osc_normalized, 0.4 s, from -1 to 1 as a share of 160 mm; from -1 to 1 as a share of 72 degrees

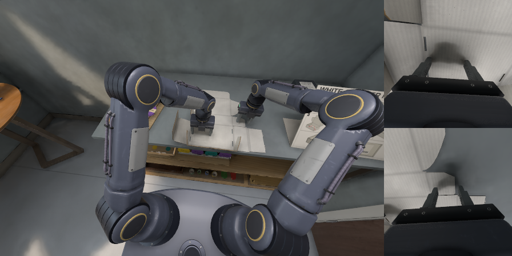R 558 -213 27, 0 7 -100, -2 -100 -7, 50. L 461 9 15, 0 0 -100, -1 -100 0, 82. Base. Head 7 54. Camera 43 8 636, 58 7 -81, 12 -99 0

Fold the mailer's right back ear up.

[0.001, 0.047, -0.067, 0.000, 0.000, 0.000, 0.09, 0.000, 0.000, 0.000, 0.000, 0.000, 0.000, -0.49, 0.000, 0.000, 0.000, 0.000, 0.000]
